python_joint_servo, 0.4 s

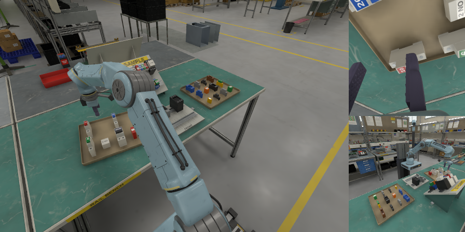R joints 10 52 27 61 -47 86 -79, 709 26 138, 0 0 -100, -93 38 0, 54. Torso joints 517. Base. Camera 5 131 653, 58 -48 -66, -63 -77 0
arm.servo_j([0.171, 0.899, 0.469, 1.057, -0.818, 1.508, -1.370])
arm.gripper.move(0.054)
torso.move(0.517)
base.move(0.000, 0.000, 0.000)

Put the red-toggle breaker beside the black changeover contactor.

arm.servo_j([0.055, 0.985, 0.473, 0.945, -0.851, 1.535, -1.447])
